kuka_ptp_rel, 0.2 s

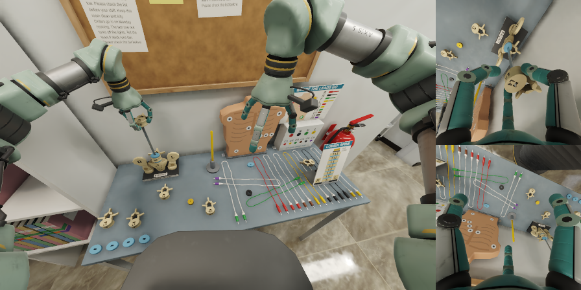R joints 110 32 -79 105 -117 134 118, 432 -133 1220, 0 0 -100, 0 100 0, 142, tips 0 -82 147, 71 41 147, -71 41 147. L joints 101 41 -90 74 -127 118 64, 600 307 1126, 8 0 -100, 33 94 3, 45, tips 0 34 147, 21 -12 145, -29 -18 147. Torso joints 431. Base. Camera 110 -1 1470, 72 -1 -69, -2 -100 0

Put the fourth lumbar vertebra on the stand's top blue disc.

L: PTP_REL {A1 -4.56, A2 4.19, A3 2.95, A4 10.31, A5 -4.51, A6 -7.19, A7 9.47}
L: GRIP(30.1)
